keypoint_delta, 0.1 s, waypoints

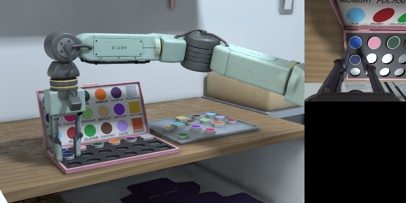R -206 314 961, 0 100 0, 87 0 49, 35. Base. Camera 345, 0 20 98, 100 1 0

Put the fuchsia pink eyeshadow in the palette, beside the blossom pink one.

R500492500500500500500500500 B500500500
